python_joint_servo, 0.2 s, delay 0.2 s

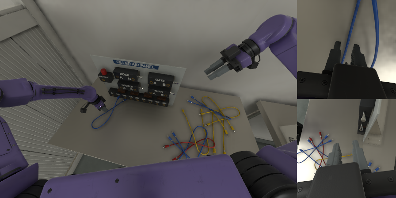R joints 141 82 60 101 101 113 80, 430 -318 383, 0 65 -76, 100 -1 0, 25. L joints 121 33 21 98 -45 -41 -11, 515 267 44, 6 -9 -99, -80 -60 0, 25. Torso joints 824. Base. Head -7 55. Camera 122 -9 679, 57 -7 -82, -12 -99 0
right.servo_j([2.454, 1.430, 1.048, 1.771, 1.766, 1.968, 1.398])
right.gripper.move(0.025)
left.servo_j([2.113, 0.570, 0.360, 1.709, -0.786, -0.713, -0.198])
left.gripper.move(0.025)
torso.move(0.824)
base.move(0.000, 0.000, 0.000)
head.move(-0.118, 0.958)

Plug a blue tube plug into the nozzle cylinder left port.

right.servo_j([2.455, 1.431, 1.049, 1.771, 1.765, 1.968, 1.397])
left.servo_j([2.093, 0.561, 0.357, 1.704, -0.799, -0.689, -0.196])
left.gripper.move(0.020)
